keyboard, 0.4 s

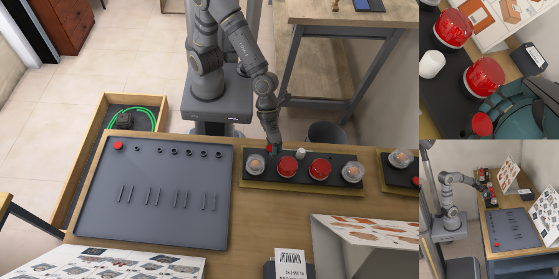R 180 782 480, 0 100 0, 20 0 -98, 27, tips 13 19 104, 20 59 105, 5 59 105. Base. Camera 1735, -2 83 55, 100 3 0

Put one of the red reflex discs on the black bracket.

> f22 w2 x15 thumb 2 0 0
